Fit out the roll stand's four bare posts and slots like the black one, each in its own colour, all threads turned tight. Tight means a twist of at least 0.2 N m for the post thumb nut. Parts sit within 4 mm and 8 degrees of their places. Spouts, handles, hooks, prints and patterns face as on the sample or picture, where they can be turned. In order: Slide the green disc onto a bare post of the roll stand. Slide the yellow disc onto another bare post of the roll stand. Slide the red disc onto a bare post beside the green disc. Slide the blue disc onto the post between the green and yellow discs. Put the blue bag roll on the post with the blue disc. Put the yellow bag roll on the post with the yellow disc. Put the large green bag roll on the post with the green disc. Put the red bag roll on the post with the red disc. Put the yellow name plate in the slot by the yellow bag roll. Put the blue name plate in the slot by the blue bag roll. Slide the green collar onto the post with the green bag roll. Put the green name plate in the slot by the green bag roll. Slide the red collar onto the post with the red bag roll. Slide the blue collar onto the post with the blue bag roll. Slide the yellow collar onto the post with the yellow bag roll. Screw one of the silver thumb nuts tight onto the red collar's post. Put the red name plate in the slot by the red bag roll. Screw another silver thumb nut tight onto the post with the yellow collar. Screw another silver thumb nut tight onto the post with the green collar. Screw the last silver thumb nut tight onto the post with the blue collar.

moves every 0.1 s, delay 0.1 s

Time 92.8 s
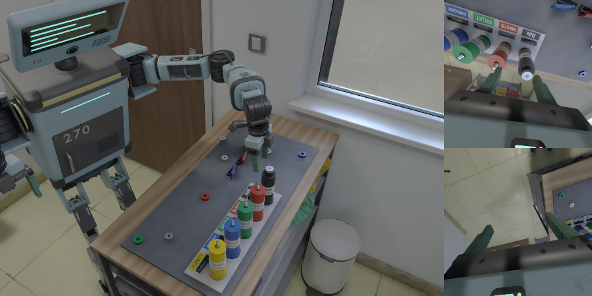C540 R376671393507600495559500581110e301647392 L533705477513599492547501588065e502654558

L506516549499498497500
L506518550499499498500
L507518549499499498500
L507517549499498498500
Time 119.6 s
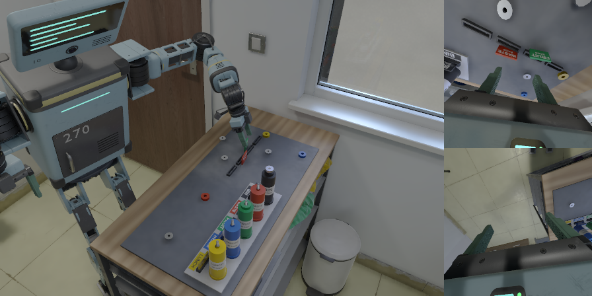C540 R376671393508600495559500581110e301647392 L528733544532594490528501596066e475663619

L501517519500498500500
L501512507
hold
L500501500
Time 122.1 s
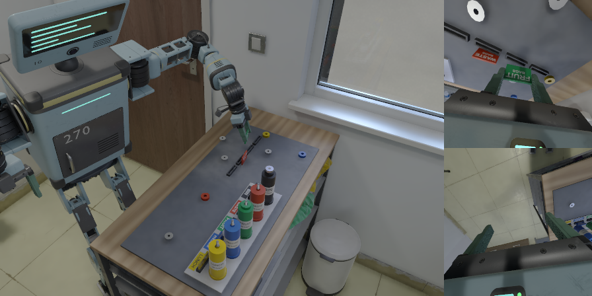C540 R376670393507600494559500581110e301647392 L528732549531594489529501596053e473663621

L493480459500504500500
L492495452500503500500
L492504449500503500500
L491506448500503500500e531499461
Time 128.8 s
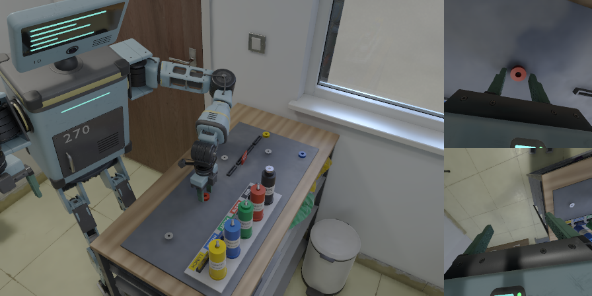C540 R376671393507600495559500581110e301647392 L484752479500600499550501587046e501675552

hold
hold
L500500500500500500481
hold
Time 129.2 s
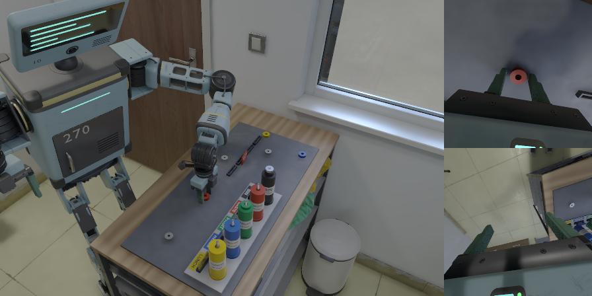C540 R376671393507600494559500581110e301647392 L484753479500600499550501587046e501675552

hold
hold
L500499500
L500491500500500500494
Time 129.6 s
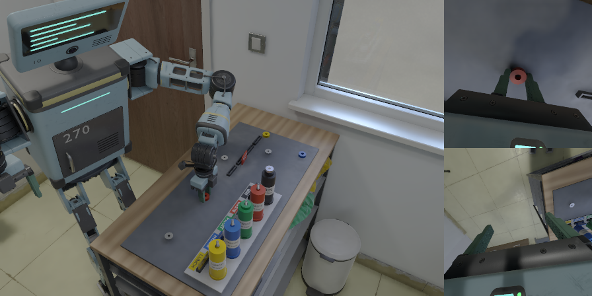C540 R376671393507600495559500581110e301647392 L484753479500600499550501587032e501675552

L501481500
L501469500
L501460499e503480503
L506455496e502477501
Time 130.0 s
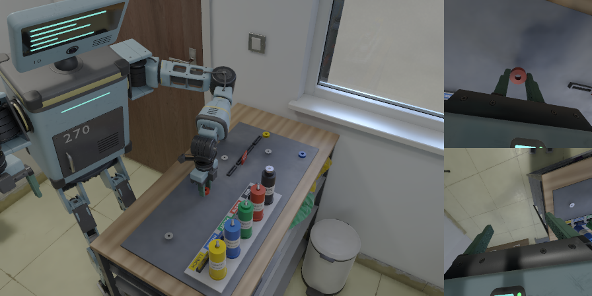C540 R376671393507600494559500581110e301647392 L485740479500600499550501587032e502669554

L512455494e501479500
L520457490
L527464486
L534470482
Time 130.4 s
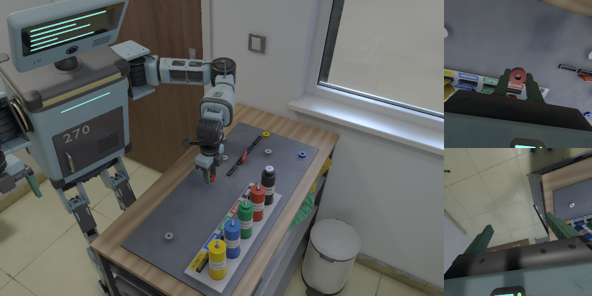C540 R376671393507600495559500581110e301647392 L493722475499600499550501586032e502661553

L538476480
L540480479
L541482479e496491475
L542483479e495490472
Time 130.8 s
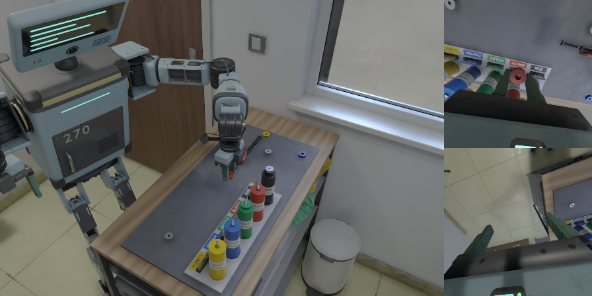C540 R376671393507600494559500581110e301647392 L510712466499600499550501586032e501658544

L542483479
L539487480
L535490482
L523501488
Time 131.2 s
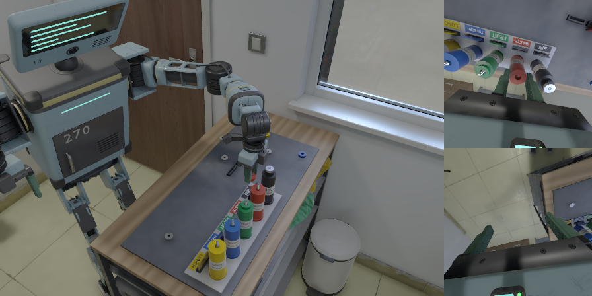C540 R376671393507600494559500581110e301647392 L525706458498600499550502586032e498656533

L511509494
L505507499
hold
L500501500
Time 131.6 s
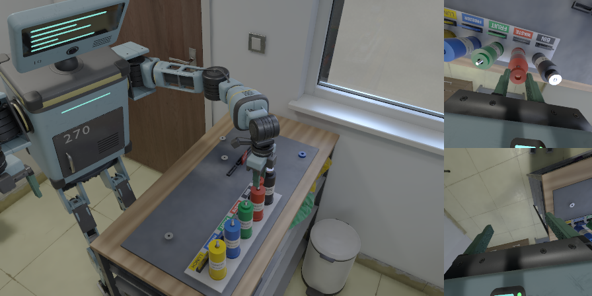C540 R376671393507600494559500581110e301647392 L530708456499600499550502586032e496657526

hold
hold
hold
L500506501
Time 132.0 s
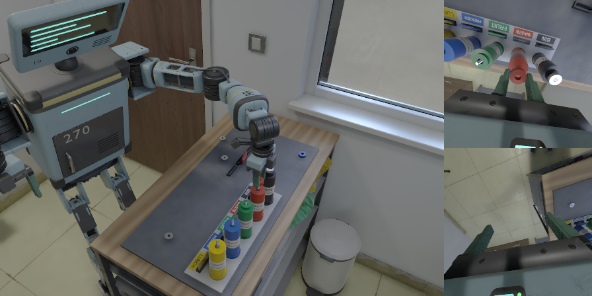C540 R376671393507600495559500581110e301647392 L530709455499600499550502586032e496657526

L500511501
L500514500
L500513500
L500513500
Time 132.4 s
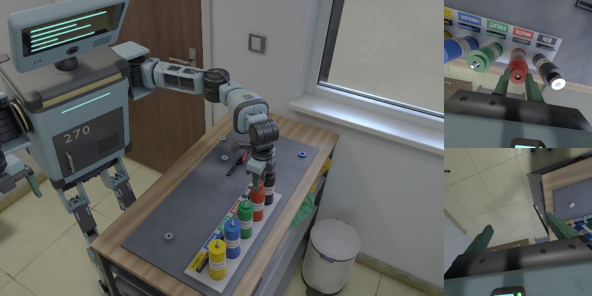C540 R376671393507600495559500581110e301647392 L530714456499600499550502586032e496660526

L500511500
L500506500
hold
hold
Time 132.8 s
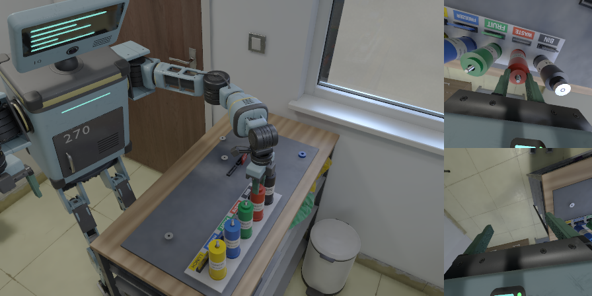C540 R376671393507600494559500581110e301647392 L530717456499600499550502586032e496662526

L500500500500500500512
hold
hold
hold
L500495500
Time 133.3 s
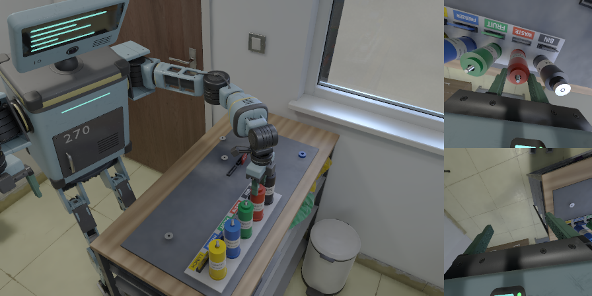C540 R376671393507600495559500581110e301647392 L530717456499600499550502586044e496662526

L500486499
L502476502499498498500e501485504
L505468506499495496500e503480510
L513471517499493494503e506483520
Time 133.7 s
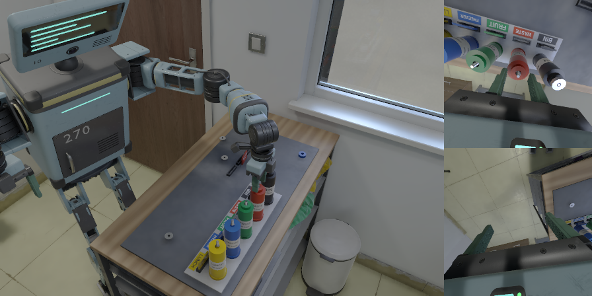C540 R376670393508600494559500581110e301647392 L531709456501600498548501588044e497656528

L522487532500491492500e510492533
L529496542499490491500e511497541
L531505545499491492500e509502542
L531507545499492493500e506503539
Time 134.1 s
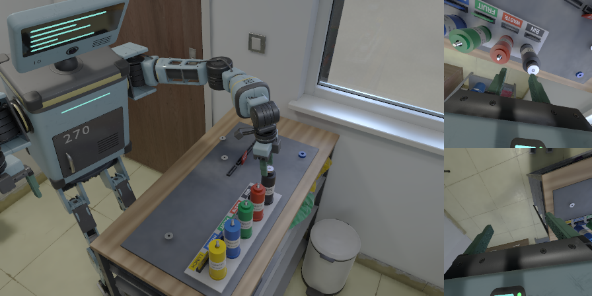C540 R376671393507600495559500581110e301647392 L541704471514599498536497593047e501654545

L530510545499492493500e504504537
L531507544499492492500
L530509545499492493500
L530509545499492493500
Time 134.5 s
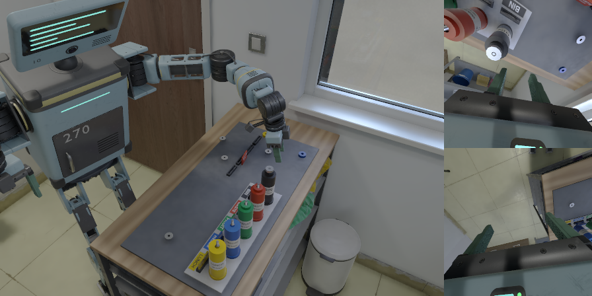C540 R376671393508600495559500581110e301647392 L555707490525597499523495597047e502656560

L531508545499491493500
L530508545499491493500
L530508545499492492500e497502525
L530508544499492492500
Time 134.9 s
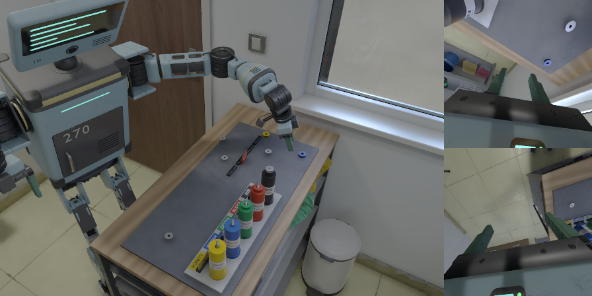C540 R376671393507600495559500581110e301647392 L568711510535594501510496599047e501658572

L530509544499491492500
L529515543499491492500
L527523540499490491500
L523532534499490490500
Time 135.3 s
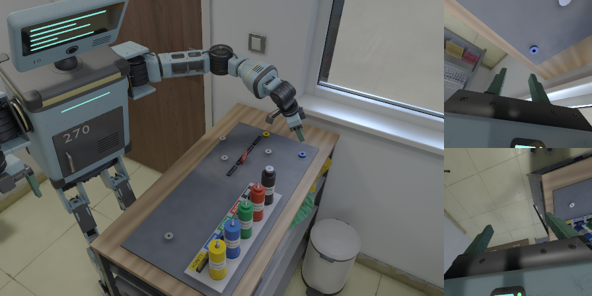C540 R376671393508600494559500581110e301647392 L582717529546589505495497600047e499662580

L518540527499490490500
L512545518499490491500e501514496
L507546508499491492500
L503539503499494494500
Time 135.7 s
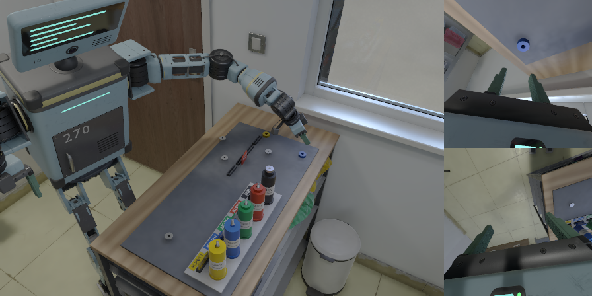C540 R376671393507600494559500581110e301647392 L589733539555583511481500598047e499667580

L501527501499496496500
L500515501
L499506500
L500501500
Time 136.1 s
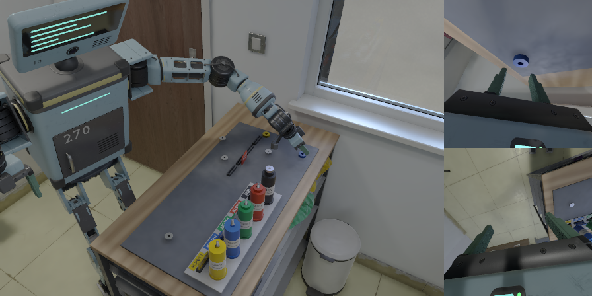C540 R376670393507600494559500581110e301647392 L589746540559579514474503596047e500673576

hold
hold
L500506499
L500512499
L500513500
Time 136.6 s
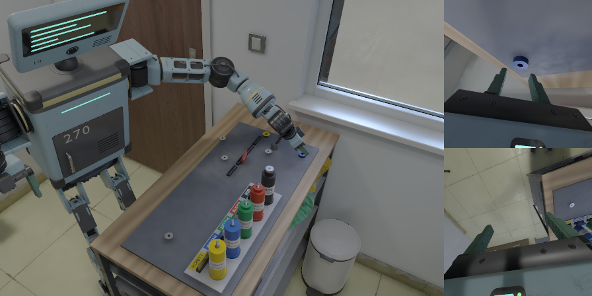C540 R376671393507600494559500581110e301647392 L589748540559579514474503597047e500674575

L500511501
L500507500
L500503500
hold
